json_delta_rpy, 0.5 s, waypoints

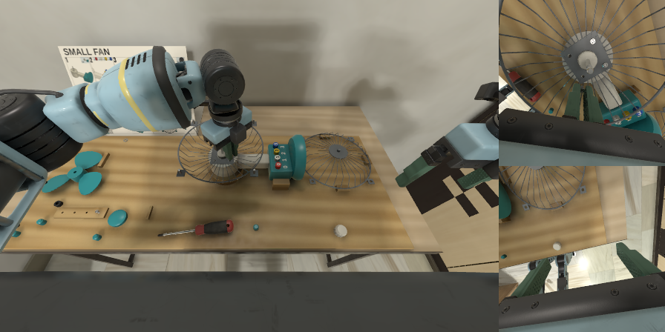R 374 -351 225, 1 0 -100, -2 -100 0, 110. L 508 49 142, 0 0 -100, 71 -70 0, 8. Base. Head 0 55. Camera 202 0 515, 58 0 -82, 0 -100 0

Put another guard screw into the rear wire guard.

{"right": {"position": {"x": -0.1, "y": -0.1, "z": 0.0}}, "left": {"position": {"x": 3.0, "y": 4.0, "z": -5.2}, "rotation": {"roll": -0.1, "pitch": -0.1, "yaw": 0.0}, "grip": 0.00}, "base": {"forward": 0.1, "left": 0.1, "turn_left": 0.0}}
